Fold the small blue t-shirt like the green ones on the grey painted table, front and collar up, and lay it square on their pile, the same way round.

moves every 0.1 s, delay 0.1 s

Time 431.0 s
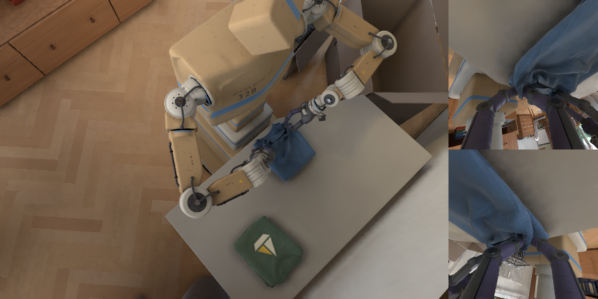C574 R540793334524583551403524507000t500497646i500513647e477722274 L563792360445582482495476403000t500503645i500487645e637733412

R499501502497500497500 L498502502
R499500501 L499500501499500499500
hold
hold
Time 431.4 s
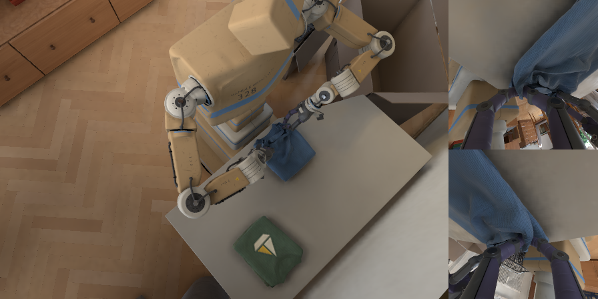C574 R540794335528584547404529505000t500497646i500513647e475723274 L563794360449583477493470405000t500503645i500487645e637734412

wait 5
R500496501499500499500 L500496501499500500500
R500493501499501498500 L500493500498499499500
R501489501499502497500 L499489500498498499500
R501487501499503497500 L499486499497498499500
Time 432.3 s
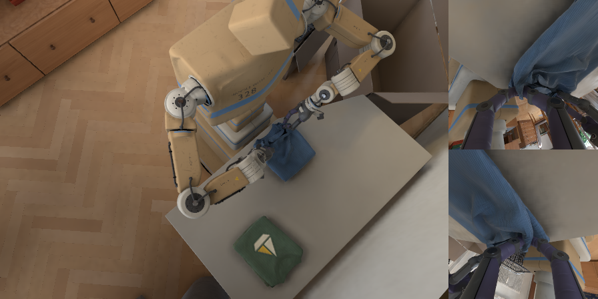C574 R540792335530584546405531506000t500497646i500513647e475722274 L563792360450583475494468405000t500503645i500487645e637733412

R501486502498503496500 L498485499496497498500
R501486503498504494500 L497486499494496498500
R501490506497506492500 L494490500492495497500
R499495508497508490500 L492495501491494497500
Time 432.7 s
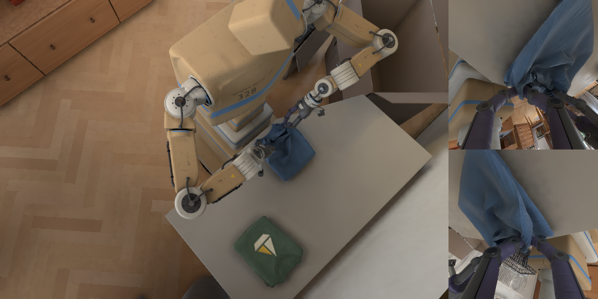C574 R541787335538583541408538510000t500497646i500513647e472721273 L562787359453582467498462408000t500503645i500487645e638732412

R497501508497507491500 L492502503492494497500
R496506506498506493500 L493507504493495498500
R497510504498504496500 L496510504
R497512503499502498500 L497511504497499499500
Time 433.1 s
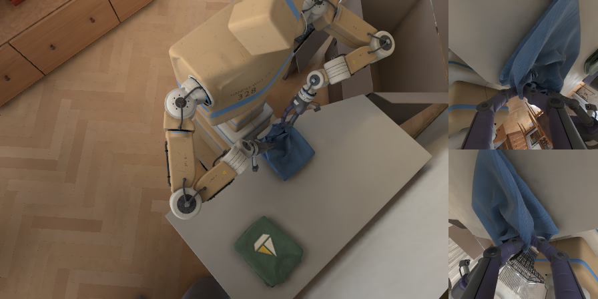C574 R541788338551579534414548517000t500497646i500513647e468726274 L559789359459579455503452412000t500503645i500487645e636737414

R498509502499501498500 L498510503498499499500
R498507501 L498507503
L499503502
hold
